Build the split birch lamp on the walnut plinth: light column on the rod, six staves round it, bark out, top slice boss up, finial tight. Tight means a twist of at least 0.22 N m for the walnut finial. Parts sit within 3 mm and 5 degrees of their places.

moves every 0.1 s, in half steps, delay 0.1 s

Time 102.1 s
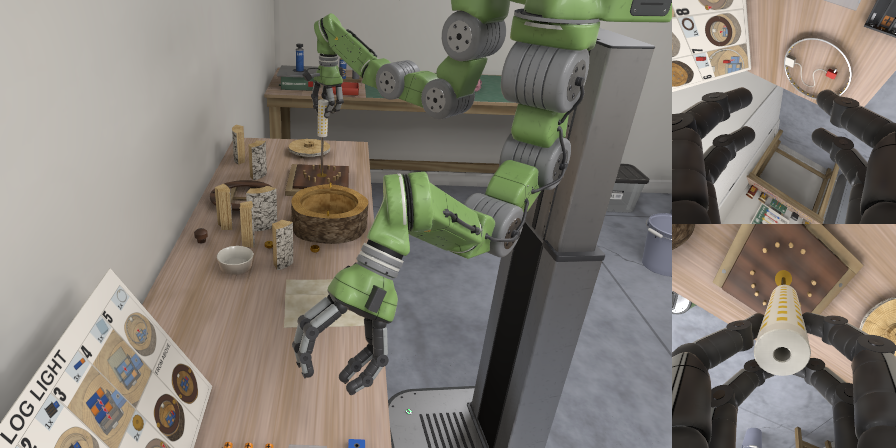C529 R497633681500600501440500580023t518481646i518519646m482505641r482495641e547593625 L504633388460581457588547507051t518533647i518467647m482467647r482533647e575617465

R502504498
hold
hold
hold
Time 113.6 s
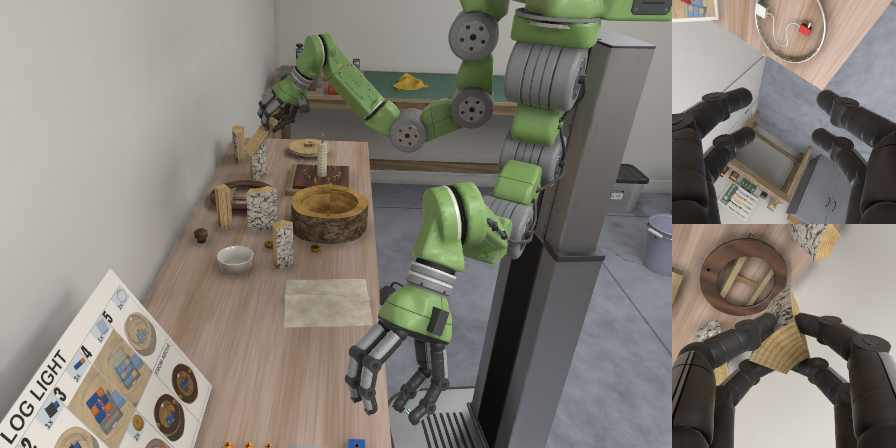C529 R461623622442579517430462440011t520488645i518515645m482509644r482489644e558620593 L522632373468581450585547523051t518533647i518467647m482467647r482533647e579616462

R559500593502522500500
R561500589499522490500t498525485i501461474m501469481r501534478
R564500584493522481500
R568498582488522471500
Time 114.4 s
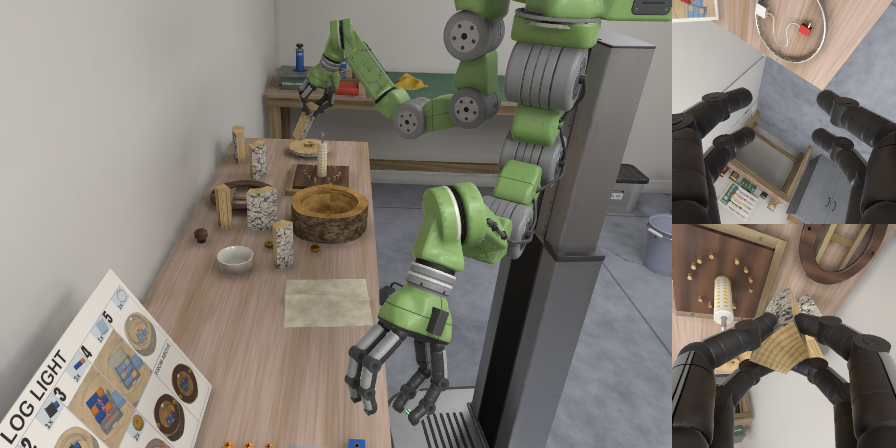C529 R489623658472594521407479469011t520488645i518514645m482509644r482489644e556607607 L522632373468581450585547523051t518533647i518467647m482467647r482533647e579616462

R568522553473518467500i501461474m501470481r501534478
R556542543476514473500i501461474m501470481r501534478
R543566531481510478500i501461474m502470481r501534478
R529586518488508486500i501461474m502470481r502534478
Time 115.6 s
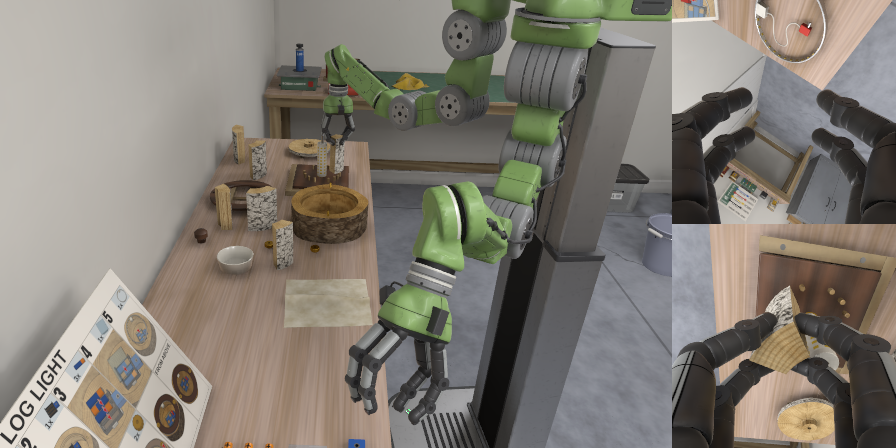C529 R506653670500600500401500485011t520488645i518514645m482509644r482489644e556611615 L522632373468581450585547523051t518533647i518467647m482467647r482533647e579616462

Ri502461474m502470482r502534478
Ri502461474m502470482r502534478
Ri502461474m502470482r502534478
R502498498i502461474m502471482r502534478
Ri502461474m502471482r502534478
Ri502461474m502471482r502534478
Ri502461474m502471482r502534478
Rt497525485i502461474m502471482r502534479
R502500498i502461474m503471482r502534479
R502506498500498500500i502461473m503471482r502534478
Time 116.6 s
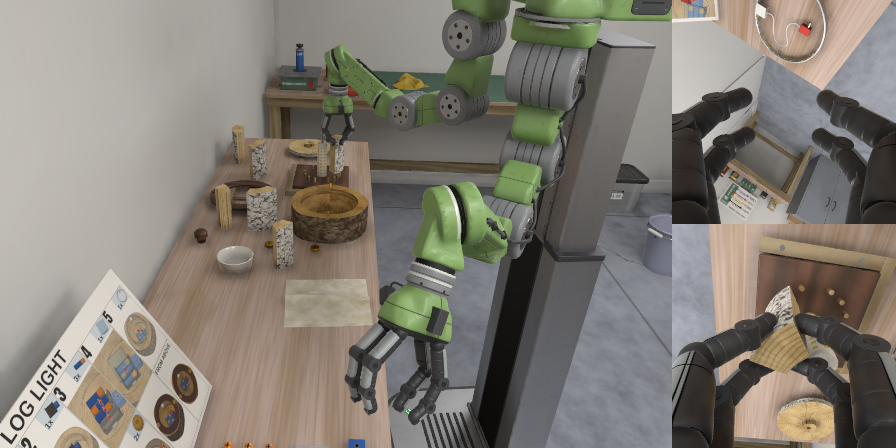C529 R505653670500600500401500485011t520488645i518514645m482509644r482489645e556611615 L522632373468581450585547523051t518533647i518467647m482467647r482533647e579616462

R502510498502494498500i502461474m503471482r503534478
R502512500i502461474m503471482r503534478
R502510500i502461474m503471482r503534478
R502508500500498500500i502461474m503471482r503534478
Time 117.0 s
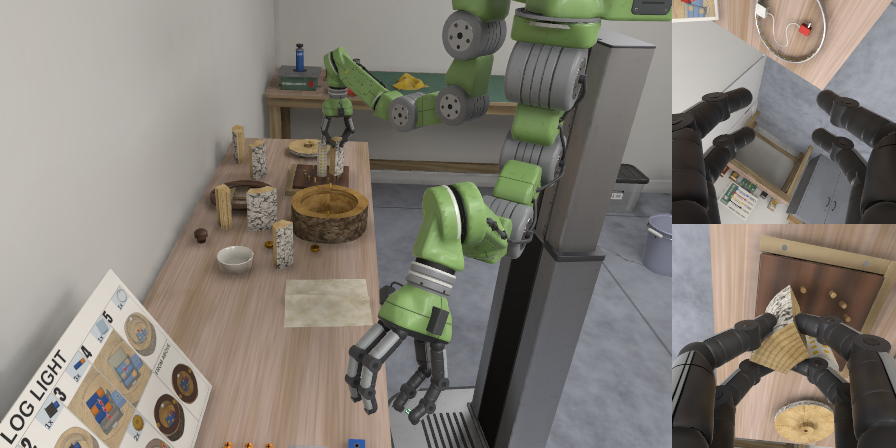C529 R505656669501600501402501482011t519488645i518514645m482509644r482489645e556612614 L522632373468581450585547523051t518533647i518467647m482467647r482533647e579616462

R502510500i503461474m503471482r503534478
R502510500i503461474m503471482r503534478
R502508500i503461474m503471482r503534478
R502510498i503461474m503471482r503534478
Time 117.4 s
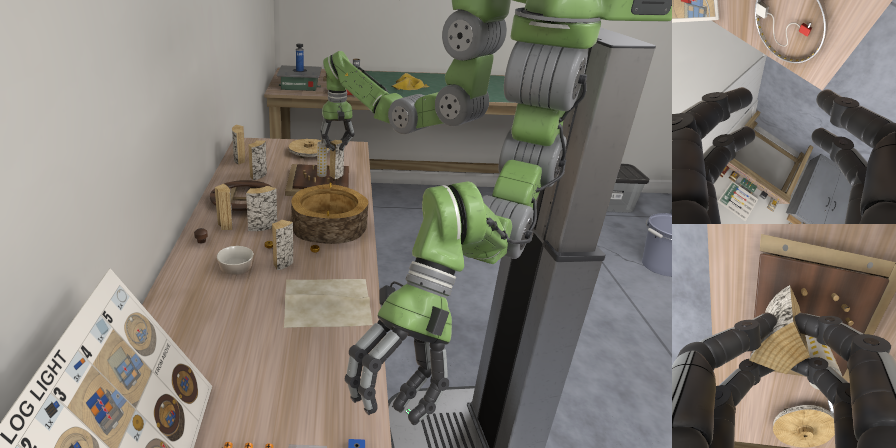C529 R505658669501600501402501481011t519488645i518514645m482509644r482489645e556613614 L522632373468581450585547523051t518533647i518467647m482467647r482533647e579616462

R502512498i503461474m503471482r503534478
R502512500i503461474m503471482r503534478
R502512500i503461473m503471482r503534478
Ri503461473m503471482r503534478
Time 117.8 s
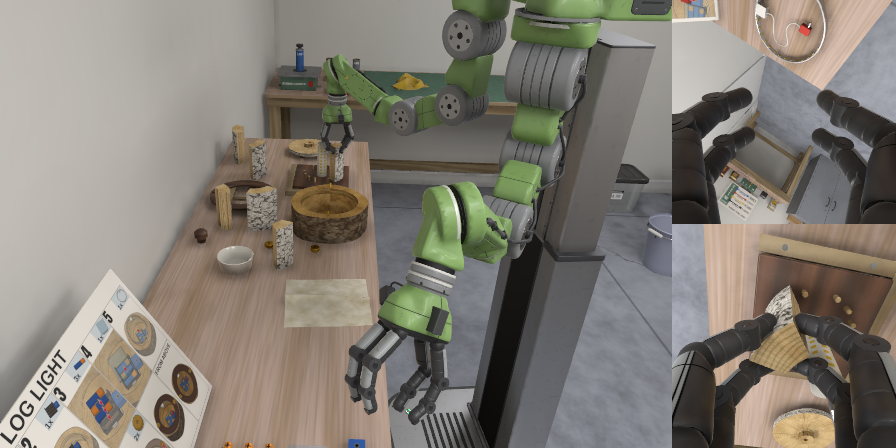C529 R505661669501600501402501481011t519488645i518514645m482509644r482489645e556615614 L522632373468581450585547523051t518533647i518467647m482467647r482533647e579616462

Ri503461474m503471483r503534479
Ri503461474m503471483r503534479
Ri503461473m503471482r503534478
Rt499508496i502479489m502490495r502515492
Rt500486500i500508499m500507499r500493499
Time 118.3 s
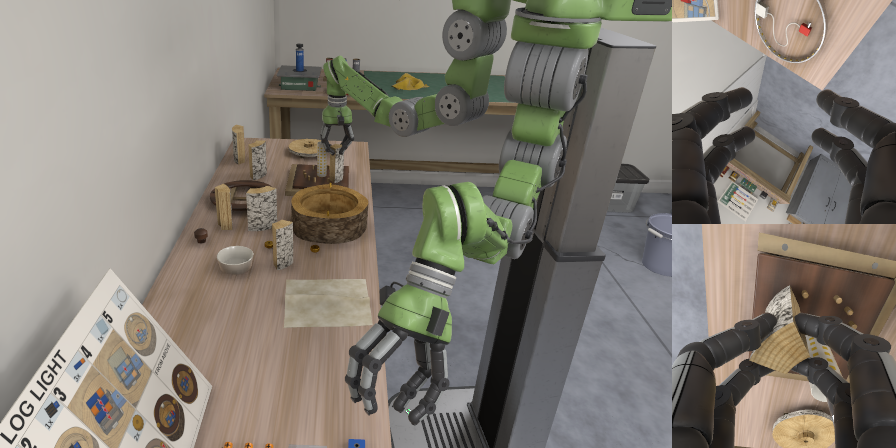C529 R505661669501600501402501481011t519488645i518514645m482509644r482489645e556615614 L522632373468581450585547523051t518533647i518467647m482467647r482533647e579616462

Rt500485499i500507498
Rt500484499i500508498m500507498r500493498
R502500500t500496500i500507500m500506500r500491499
Rt500506501i500502502m500502501r500498501
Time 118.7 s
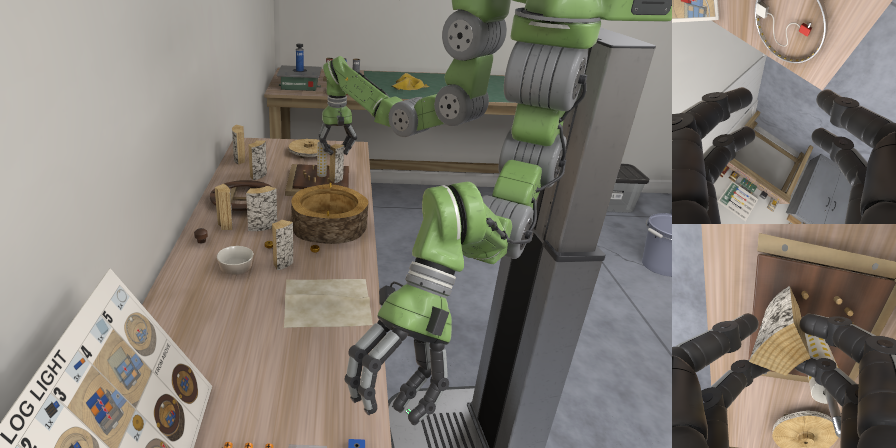C529 R505662669501600501402501482035t519471644i518522643m482516642r482481643e556615614 L522632373468581450585547523051t518533647i518467647m482467647r482533647e579616462

Rt500508502i500498503m500499503r500502503
Rt499504501m500497502r500505502
Rt499501501i500497502m500498502r500503502
Rt499499501r500502501
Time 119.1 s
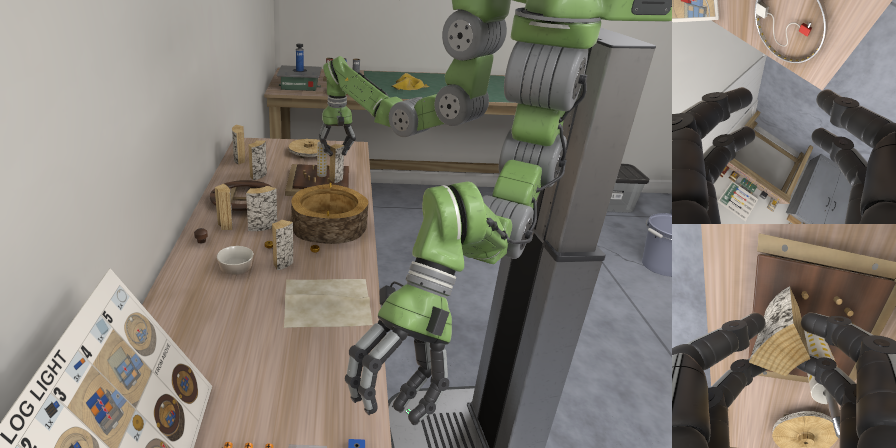C529 R505662669501600501402501482027t519478646i518521646m482515646r482483646e556615614 L522632373468581450585547523051t518533647i518467647m482467647r482533647e579616462

Rm500499501
Ri500499500
hold
R502496500t500499500i500503500m500509500r500493500
R502490500t500494500i500509500m500514500r500487500
R502480500t500488500i500514500m500518500r500483500
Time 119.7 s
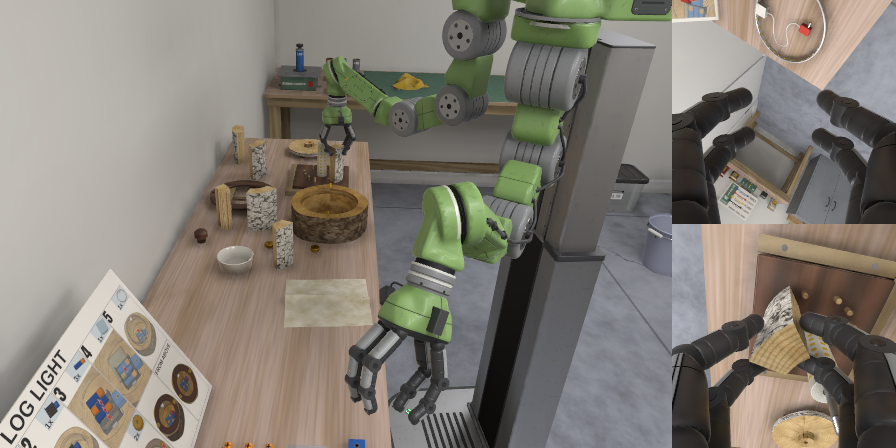C529 R505661669501600501402501481032t518475646i518523647m482521646r482478646e556614614 L522632373468581450585547523051t518533647i518467647m482467647r482533647e579616462

R502462500t500488500i500513500m500515500r500486500
R502450500i500509500
R502456500
R502472498500500500500
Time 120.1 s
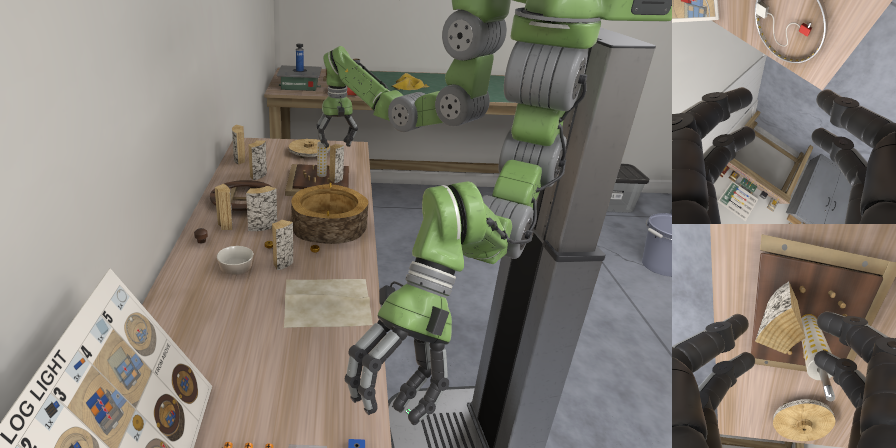C529 R505652669501600501402501481056t518464646i518536647m482536646r482465646e556610615 L522632373468581450585547523051t518533647i518467647m482467647r482533647e579616462

R497486494502498502500
R490494487505494505500
R476498473512488513500
R462500457519482520500
